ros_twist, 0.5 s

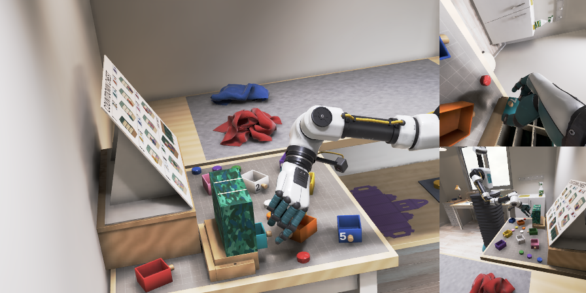R 594 -272 74, 61 -1 -79, 2 100 0, 38, tips 15 11 124, 15 83 126, 6 44 74, -10 41 65, -21 39 59. Base. Camera 808 858 772, -9 -91 -40, -98 15 -11

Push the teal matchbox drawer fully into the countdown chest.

twist: {linear: {x: -0.005, y: -0.026, z: -0.004}, angular: {x: 0.00, y: 0.06, z: 0.01}}
gripper: {position: 0.026}
thumb: {thumb_x: 0.000, thumb_y: 0.016, thumb_z: 0.000}
index: {index_x: 0.000, index_y: -0.018, index_z: -0.002}
middle: {middle_x: 0.000, middle_y: -0.001, middle_z: -0.002}
ring: {ring_x: 0.000, ring_y: 0.000, ring_z: 0.000}
little: {little_x: 0.000, little_y: 0.000, little_z: 0.000}
cmd_vel: {linear: {x: 0.000, y: 0.000}, angular: {z: 0.000}}
